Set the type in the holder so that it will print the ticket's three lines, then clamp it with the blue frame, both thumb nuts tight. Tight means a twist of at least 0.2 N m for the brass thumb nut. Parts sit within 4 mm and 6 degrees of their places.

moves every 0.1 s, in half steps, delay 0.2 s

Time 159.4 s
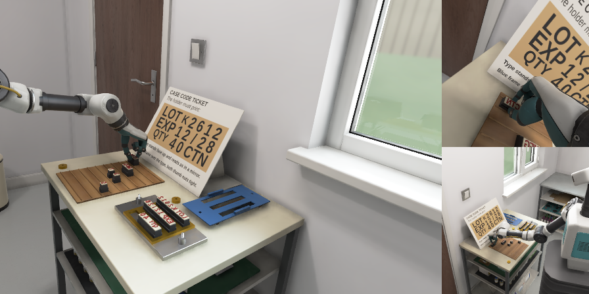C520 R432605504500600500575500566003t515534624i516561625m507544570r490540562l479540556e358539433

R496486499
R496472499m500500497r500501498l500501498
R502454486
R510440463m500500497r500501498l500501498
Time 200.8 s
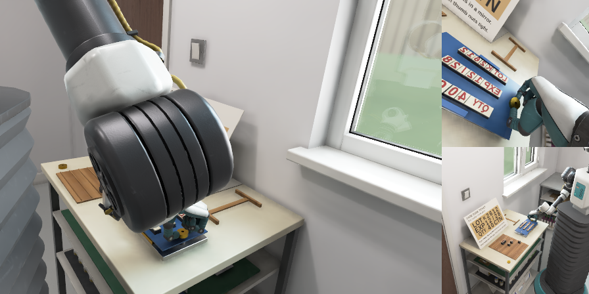C520 R490607395500600500575500566011t518529607i518564608m506545563r490543557l478542551e489523308

R495500505t500503499i501495498r500500499
R495502503t500502499
R498502502i501496498m500500501r500499501l500500501
R498502502t500501499m500500502l501499501
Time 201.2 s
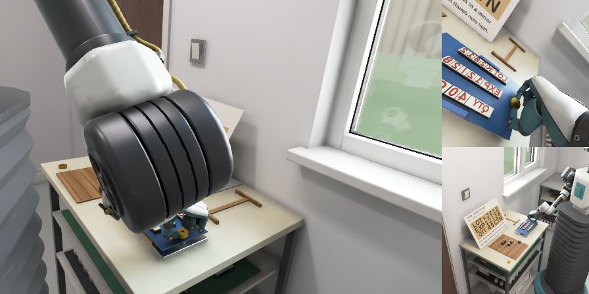C520 R490607395500600500576500566011t517528607i518564608m506545563r490543556l478542551e489523308

R499500504r500499502l501499502
R500498502t500503498i501494498
R500498500t500504498i501493498r500501499l500501500
Rt500505498m500500499l500501499
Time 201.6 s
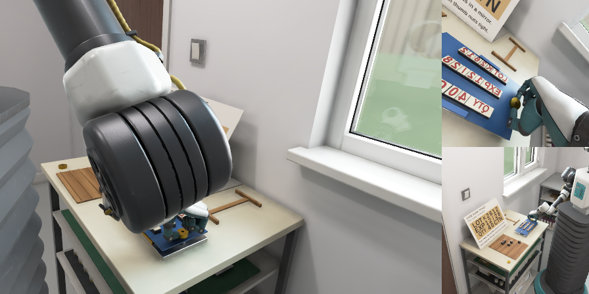C520 R490607395500600500576500566011t517528607i518564607m506545565r490542558l479541553e489523309

R498500500m500500498
Rt500504498i501494498r500500499l500500499
R500502500i501495498
R502500498t500503498
R500498498
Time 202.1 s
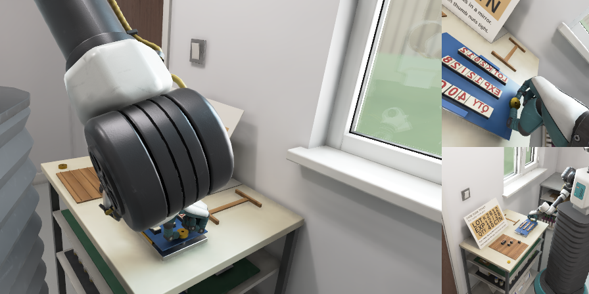C520 R490607395500600500575500566011t518528607i518564608m506545563r490543557l478542551e489523309

R500498498
R501494496m500500501
R500496498i500496498
R498498500r500500501l501500501
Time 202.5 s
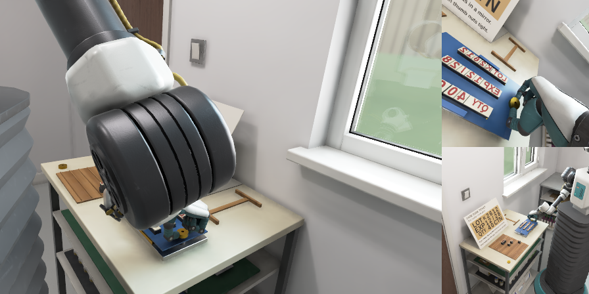C520 R490607395500600500575500566011t519528607i518564608m506545563r490543556l478542551e489522308

R496502501t498502498m500500501
hold
R498502500t499503498i501495498
Rt499504499i501493498
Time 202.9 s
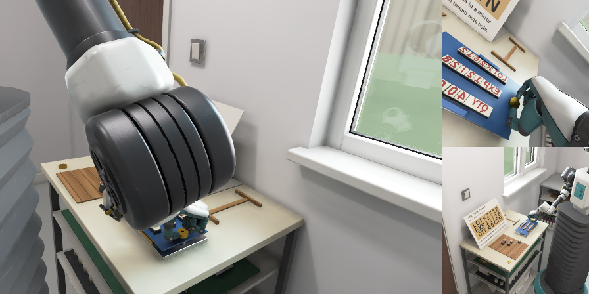C520 R490607395500600500575500566011t518528606i518564607m506545564r490543557l479542552e489523308

Rt499505498i501492497m500500499r500500499l500500499
R496498497
R497498495
R496496497
R494494497
R496496499
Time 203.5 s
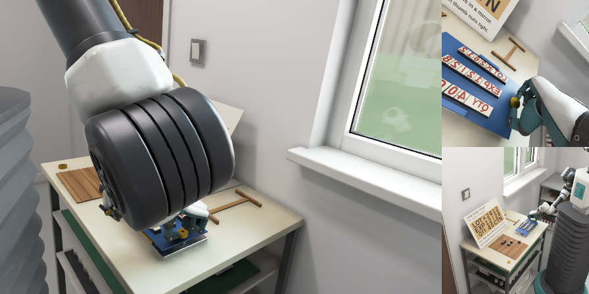C520 R490607395500600500575500566011t518529606i518564608m506545564r490543557l478541551e489523308

R496498501t499503498i501493497m500501499r499501499
R496500501
R496502501t499502499
Ri501493498
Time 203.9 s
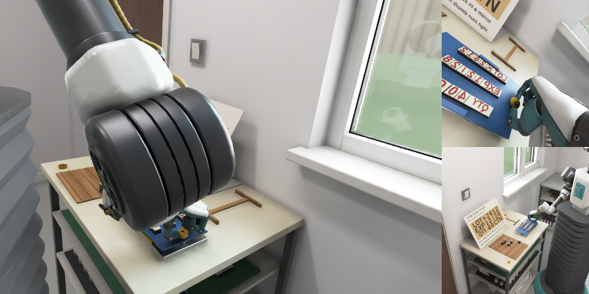C520 R490606395500600500575500566011t518529606i517565608m506545563r490543556l478542551e489523308

R496502501i501493498
R492500499t499503499
R494498501i501493497
R497498504t500503499
hold
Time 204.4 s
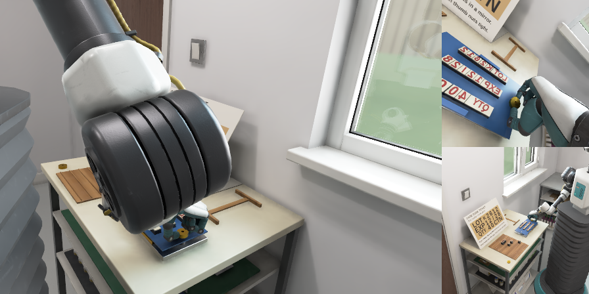C520 R490607395500600500576500566011t517529606i517565608m506546563r489543556l478542551e488523308

Ri501492497
R497500504
hold
R495500503
R495498505
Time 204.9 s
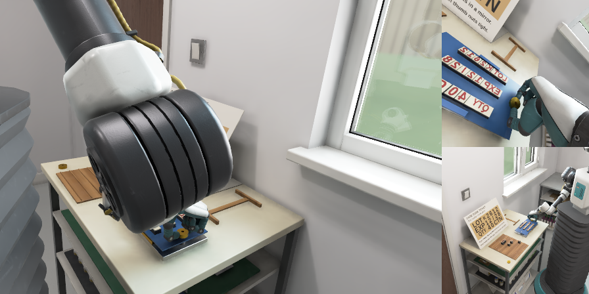C520 R490607395500600500576500566011t517529606i518564608m506546563r489543556l478542551e489523308

R497498504
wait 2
R498500502
hold
R497496506
R497496504i501494498
R497498504
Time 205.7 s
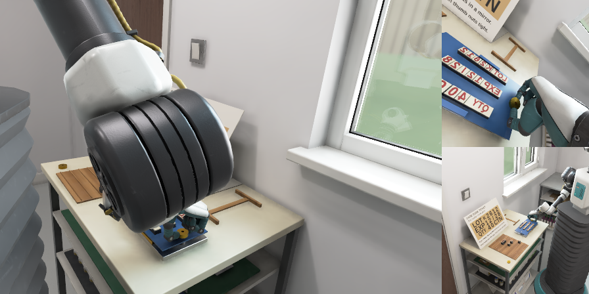C520 R490607395500600500575500566012t517528606i518564608m506546563r489543556l478542551e489523308

R498500502
Rt501503498
R498502502i501495498
R497500504
R499498504m500499501
Ri501494498
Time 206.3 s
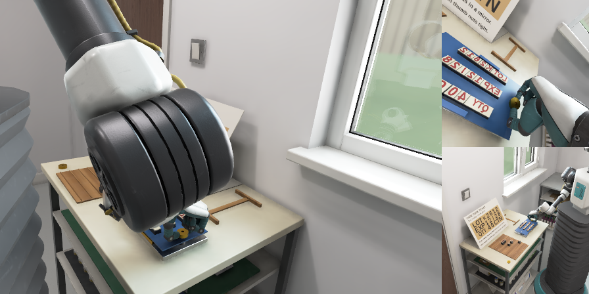C520 R490607395500600500575500566012t517528606i518564608m506546563r489543556l478542551e489523309

R500498502t500504498
Rm500500499
R500500502
R498502502
R500500502
R501498504t500503498
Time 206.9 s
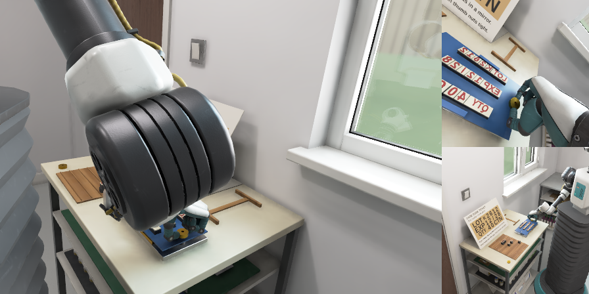C520 R490607395500600500575500566011t518528607i518564608m506545563r489543556l478542551e489523309

R502498502
R500498502
R498500500
hold
Ri501495498m500500501
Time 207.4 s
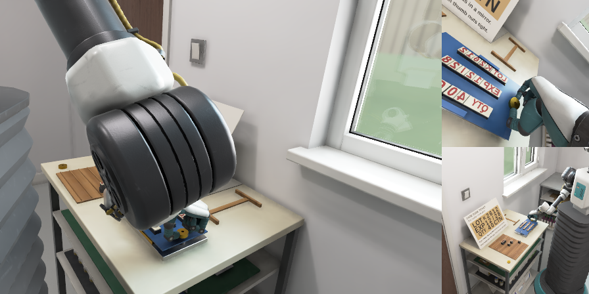C520 R490607395500600500575500566011t518528607i518563608m506545562r489543556l478542551e489523309

R502498502
hold
R502496502
R504494501
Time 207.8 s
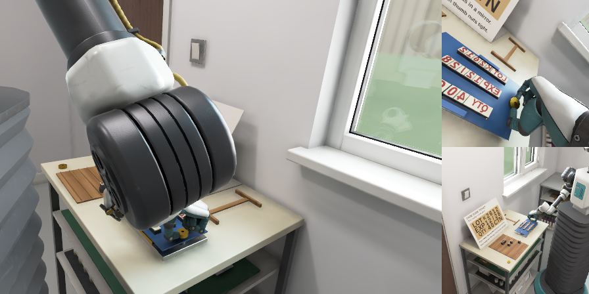C520 R490607395500600500575500566011t518528607i518563608m506545563r489543556l478542551e489523309

R500496500
Ri500496499r500499501
R498500502t498503498i500497499m500500501l500500501
R498502500t498502498
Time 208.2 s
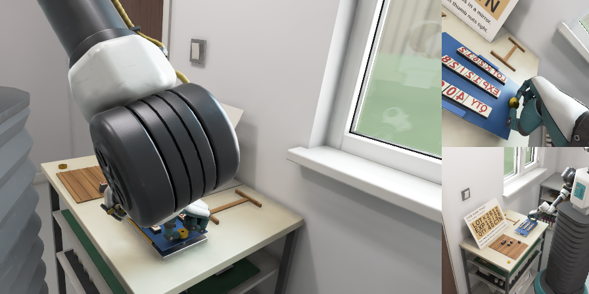C520 R491606395500600500575500566011t519528607i518563608m506545563r489543556l478542551e490522309

Rm500500502r500500501l501499501
R500502500r500500501l501499501
R502500500t499503499i501495499
R502498498t499504498i501494498m500500499
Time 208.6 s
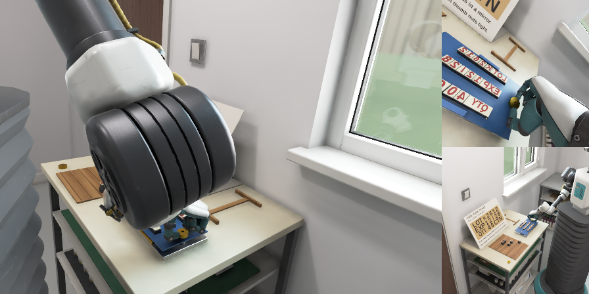C520 R490607395500600500575500566011t518528606i518564608m506545565r490542557l478541552e489522308

R498498498r500500499l500501499
Ri501495498m500500498r500501498
Rt499503498
R498502498i501495498
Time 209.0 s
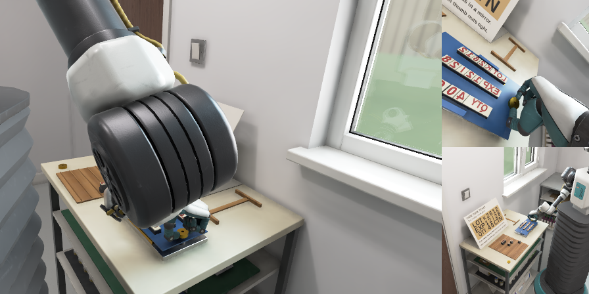C520 R490607395500600500575500566011t518528607i518564608m506545564r490542558l478541552e490522308

R498502500i500496498
R498500498t498502499m500500501r500499501
R499498496t499503498i501494498
R498498498t499504498i501493498r500499500
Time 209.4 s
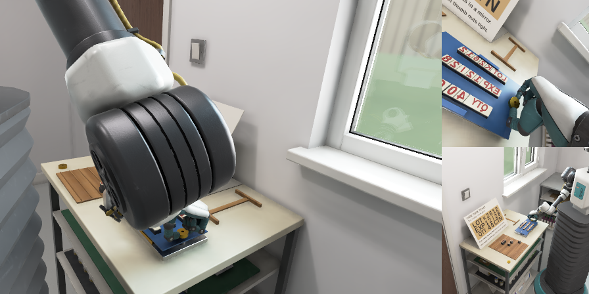C520 R490607395500600500575500566011t518529606i518564607m506545563r490543556l478542552e489522308

Rm500500499r500501499
R498500500
R498502500l500500499
hold
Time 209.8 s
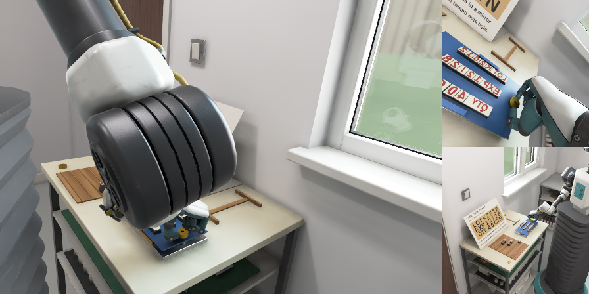C520 R490607394500600500575500566011t518529606i518564608m506545564r490543557l478542552e489522308

R498502498t499503499i501494498
R499500496
R498498498
R498498500
R498500502
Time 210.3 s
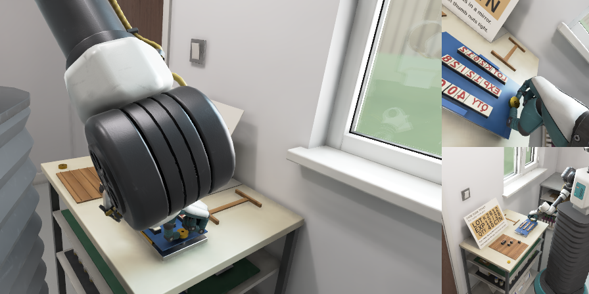C520 R490607394500600500575500566011t518529606i518564608m506545563r490543556l478541551e489522308

R498502502
hold
R498502500
R496500497
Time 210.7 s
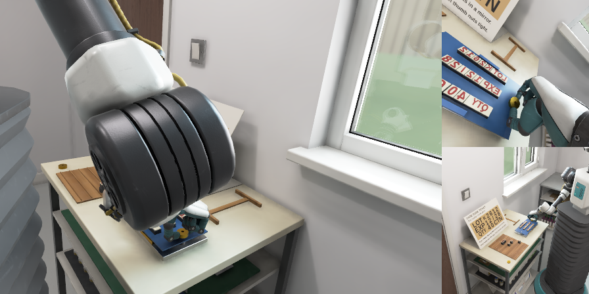C520 R490607395500600500575500566011t518529607i518564608m506545563r490543556l478541551e489523308

R495498495
hold
R492496497
R496496499
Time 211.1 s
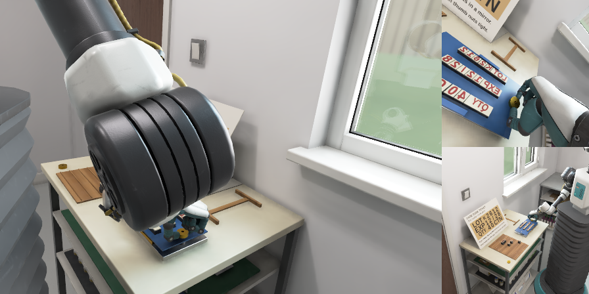C520 R490607394500600500575500566011t518529606i518565608m506545563r490543556l478541551e489523308

R498498502i501493497
R498500502t499502499
hold
R496502501
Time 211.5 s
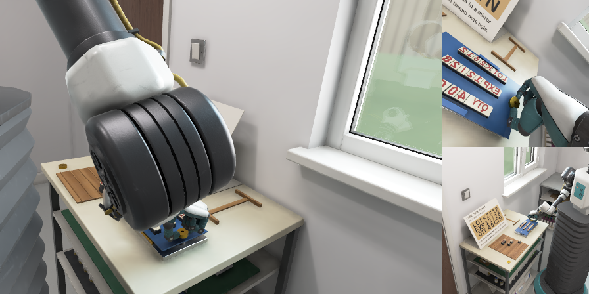C520 R490606395500600500575500566011t517529606i517565608m506545563r490543556l478541551e489522308

Ri501493497
R496500499t500503498
R496500499t500504498i501492497
Ri502491497
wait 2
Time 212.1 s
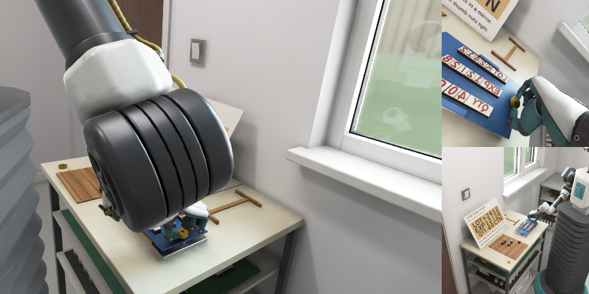C520 R490607394500600500576500566011t517529606i518565607m506545563r490543556l478541551e489523308

R496490501i501491497
R496482501
R496478501
R496478499
Rt500502499i501493497
R496490499t501499502i500501500m500499511r500497510l501498509
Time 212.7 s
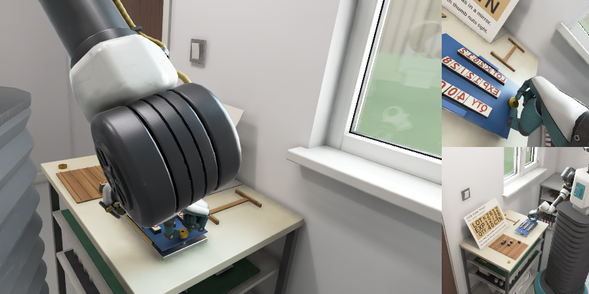C520 R490605394500600500575500566010t517529606i517564608m506545563r490543556l478541551e490521308

Rt500498502
hold
Rt500499500m500500502r500500502l500500502
Ri500501500m500500501
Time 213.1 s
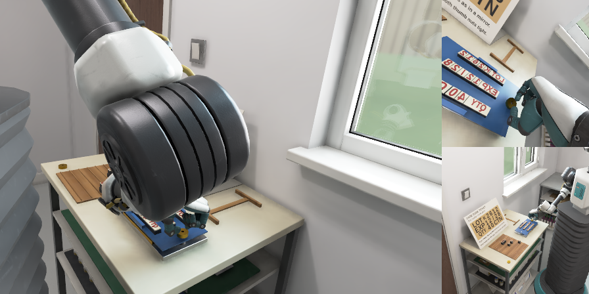C520 R490603394500600500575500566007t518531606i518562607m506543571r490540564l478539557e492520308

Rt500492501i499508500
R497498506
R497500508t499494501
R497508508t499498499
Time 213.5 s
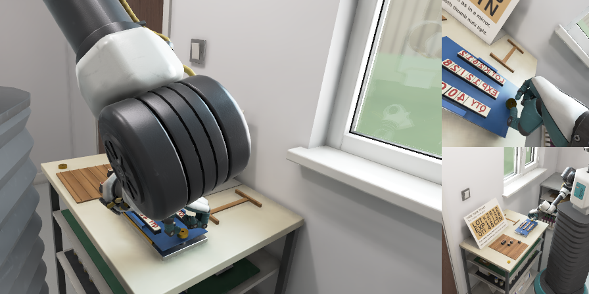C520 R490603394500600500575500566011t518529607i518565608m506543574r490540566l478539559e492520308

R497514504
R498518502
R493518503
R482510511
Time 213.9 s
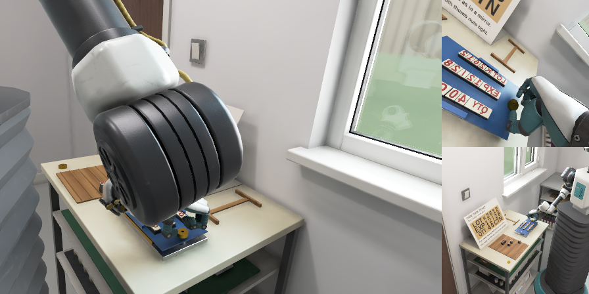C520 R490605395500600500575500566020t517523607i517571608m506543574r490540566l478539559e490522309

R469502517
R464498510
R470498495
R496498485
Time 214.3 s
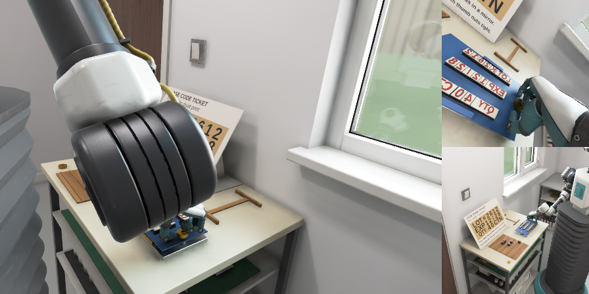C520 R487607397500600500575500566020t517523606i517571608m506543574r490540566l478539559e485527309

R517498483
R528498480
R525500472
R520500463
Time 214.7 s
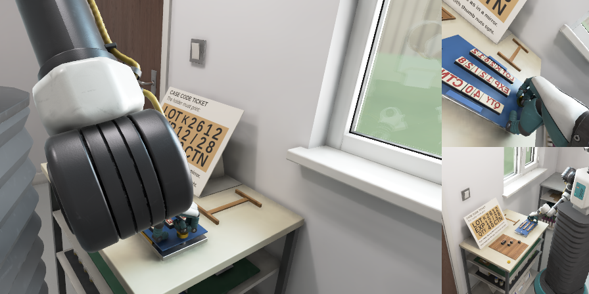C520 R485607395500600500575500566020t517523606i517572608m506543574r490540566l478539559e483527307

R519498471i500496499
R532498503
R539498535
R517498541i500501500
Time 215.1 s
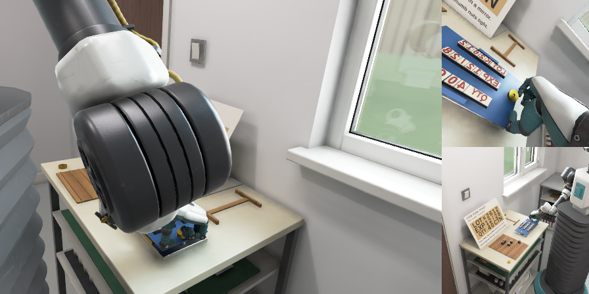C520 R490608390500600500575500566020t517523606i517572608m506543574r490540566l478539559e488520305

R487498530
R468496523
R467496529
R473496538t505501500
